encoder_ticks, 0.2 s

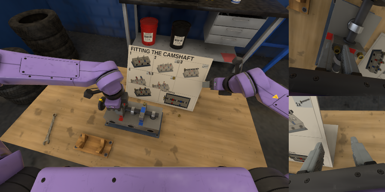R joints 143 93 42 135 41 80 25, 482 -330 176, 62 0 -79, 0 -100 0, 59. L joints 131 40 59 130 89 83 139, 359 108 155, 0 0 -100, 100 -8 0, 22. Torso joints 747. Base. Head 0 56. Camera 121 0 611, 56 0 -83, 0 -100 0
3669,3111,2522,3587,2517,2954,2332,59,3540,2501,2716,3522,3064,2987,3627,22,747,0,0,2048,2048,2685

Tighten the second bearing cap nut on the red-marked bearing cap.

3669,3111,2522,3586,2517,2953,2332,59,3539,2501,2716,3521,3064,2987,3638,22,747,0,0,2048,2049,2685
